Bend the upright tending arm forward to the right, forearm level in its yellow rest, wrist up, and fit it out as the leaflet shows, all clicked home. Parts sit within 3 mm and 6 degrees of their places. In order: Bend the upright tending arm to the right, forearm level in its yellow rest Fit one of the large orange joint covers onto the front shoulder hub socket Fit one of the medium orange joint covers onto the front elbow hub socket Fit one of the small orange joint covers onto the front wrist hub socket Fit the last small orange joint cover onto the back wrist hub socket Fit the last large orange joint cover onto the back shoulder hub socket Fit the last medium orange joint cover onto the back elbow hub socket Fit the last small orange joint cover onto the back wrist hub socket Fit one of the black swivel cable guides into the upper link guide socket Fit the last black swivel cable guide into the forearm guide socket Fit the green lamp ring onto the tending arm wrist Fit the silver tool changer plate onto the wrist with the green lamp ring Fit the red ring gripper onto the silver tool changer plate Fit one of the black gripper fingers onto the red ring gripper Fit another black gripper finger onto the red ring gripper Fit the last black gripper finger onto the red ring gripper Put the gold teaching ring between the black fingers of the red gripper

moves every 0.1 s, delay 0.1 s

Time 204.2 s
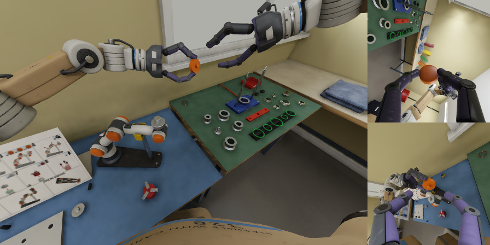C549 R526534347419550530558576530066t500458646i500541647e622512281 L508545353597517518507410544033t500525646i500475646e413539291 E491547

B504501413
B505501416
B505501416
B504501419
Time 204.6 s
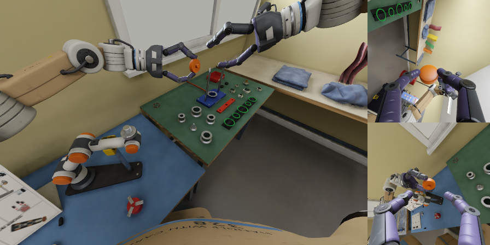C549 R526534347419550530558576530066t500458646i500541647e622512281 L508545353597517518507410544033t500525646i500475646e413539291 E491547

B504500420
B504500423
B504501427
B504501431
